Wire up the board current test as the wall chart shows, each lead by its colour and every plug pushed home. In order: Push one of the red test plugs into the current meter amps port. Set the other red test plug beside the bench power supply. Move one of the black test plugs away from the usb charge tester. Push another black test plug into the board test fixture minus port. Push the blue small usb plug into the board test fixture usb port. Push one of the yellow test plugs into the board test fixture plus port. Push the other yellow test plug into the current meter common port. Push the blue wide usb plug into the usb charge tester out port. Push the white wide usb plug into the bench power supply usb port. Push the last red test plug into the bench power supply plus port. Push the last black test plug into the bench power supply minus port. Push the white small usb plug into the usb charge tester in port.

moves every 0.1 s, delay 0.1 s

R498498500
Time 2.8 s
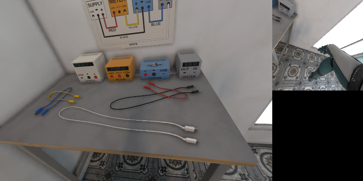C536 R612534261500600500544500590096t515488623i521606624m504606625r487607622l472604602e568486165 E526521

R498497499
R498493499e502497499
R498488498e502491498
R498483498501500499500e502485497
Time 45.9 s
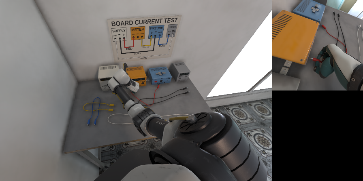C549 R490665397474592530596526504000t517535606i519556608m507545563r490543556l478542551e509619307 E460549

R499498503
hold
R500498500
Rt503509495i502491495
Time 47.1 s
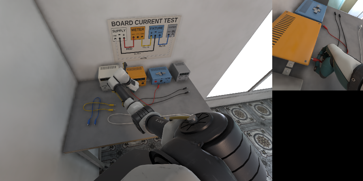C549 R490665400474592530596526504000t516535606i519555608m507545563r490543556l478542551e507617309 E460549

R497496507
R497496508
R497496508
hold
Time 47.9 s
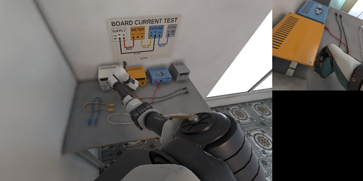C549 R489665403474592530596526503000t516536606i519555608m507545563r490543556l478542551e506614312 E460549

R497496506
hold
hold
R497496503t505512494i503488493
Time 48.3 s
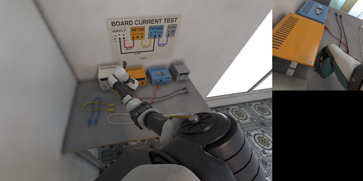C549 R489665403474592530596526503000t515536606i519556608m507545563r490543556l478542551e505614313 E460549

R498496500t502504498i501495498
Rt500499500i500501500
Rt500497500i500503500
Rt500495500i500504499
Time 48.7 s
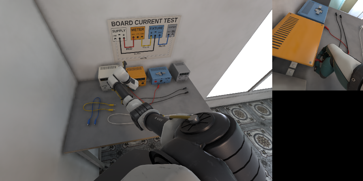C549 R489665402474592530596526503001t516535606i518557608m507545563r490543556l478542551e506615312 E460549

R499496498t500492500i499508499m500499505r500498503l500498504
R502484494t501496500i499508499m500498507r500499503l500499503
R509472491500501499500i499505500m500498507r500498506l501498506
R525474489500505497500i500501500m499500506r500499503l501500503
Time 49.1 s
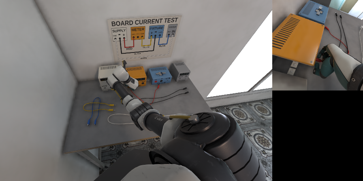C549 R489663402474592530596526504011t516528606i518565607m507543567r490542558l478540554e507615311 E460549

R540485488500508495500t501501501i500498501r500500502l500500503
R550495488500510495500m500501503r500500502l500500502
R553499489500511494500i500499500
R553502488500512494500r500500502
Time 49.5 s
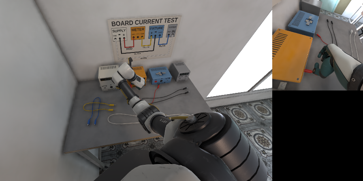C549 R503656398482593533598521494011t517529606i517565608m506543573r490541562l478540557e516619309 E460549

R553502488500512494500r500500502l501500501
R552503489499511494500
R554503489498511494500
R554502489498511494500r500499501l500499501
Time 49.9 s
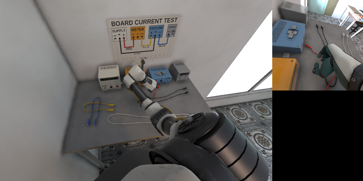C549 R526657393495594534597513479010t517529607i517565608m507543574r490541565l479540559e531621308 E460549

R553502490499511494500
R551502490499511494500
R547502490498511495500
R538501492498509496500
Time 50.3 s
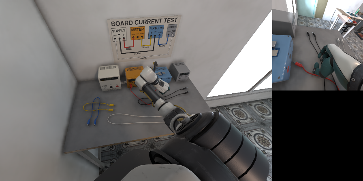C549 R548659389507594532593505463010t517529607i517565608m507543574r490540566l478539560e545619307 E460549

R526500494499506497500
R513499497
hold
hold
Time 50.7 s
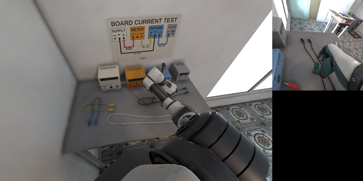C549 R560660387514595529589501455010t517529607i517565608m507543574r490540566l478539560e553617307 E460549

hold
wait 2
R499499499
hold
hold
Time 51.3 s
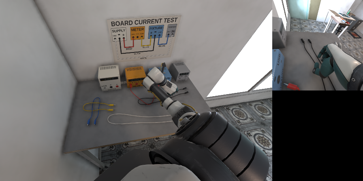C549 R560660387514595529589500455010t517529607i517565608m507543574r490540566l478539560e553617307 E460549

hold
B500500505
B501500519
B503500535
B503500542
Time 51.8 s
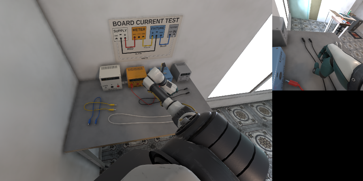C549 R560660387514595529589501455010t517529607i517565608m507543574r490540566l478539560e553617308 E460549

B502500537
B502500523
hold
R501498498
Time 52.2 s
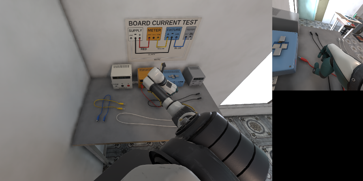C549 R560660387514595529589500455010t517529607i517565608m507543574r490540566l478539560e553617307 E460549

R501498498500500500500
R500498499
hold
hold
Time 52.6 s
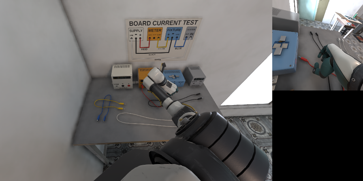C549 R560660387514595529589500455010t517529607i517565608m507543574r490540566l478539560e553617308 E460549

hold
hold
R500503498t500499500i500501500
R501507497
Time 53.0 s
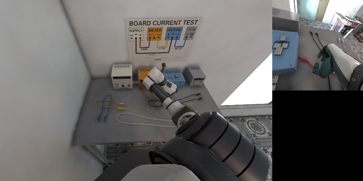C549 R560660387514595529589500455010t517529607i517565608m507543574r490540566l478539560e553617307 E460549

hold
R500501499t500499500
hold
hold
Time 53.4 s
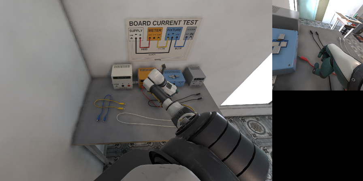C549 R560663387514595529589500455012t517528607i517566608m507543574r490540566l478539560e552618307 E460549

hold
R504504511500502500500
R509510523500504500500
R510513526500505500500
R508512522500504500500
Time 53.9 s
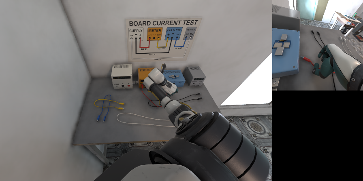C549 R562665392515595528588500453012t517528607i517566608m507543574r490540566l478539560e548616311 E460549

R505510513
R502509506501501499500
R501509501
R500508499
